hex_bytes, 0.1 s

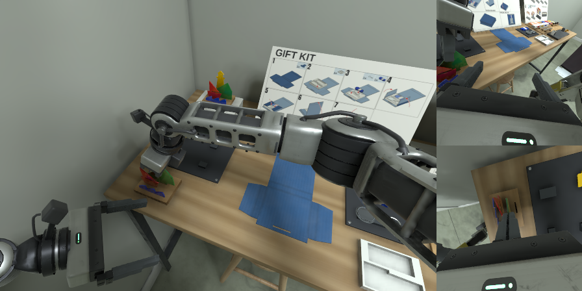R -151 440 336, -32 94 13, 38 0 93, 2. L -139 407 167, 86 35 38, 38 5 -92, 106. Base. Head 0 46. Camera 516, 0 72 69, 100 0 0

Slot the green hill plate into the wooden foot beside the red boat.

7EE7FE830800800800FFF800800800800800800093800800800800800
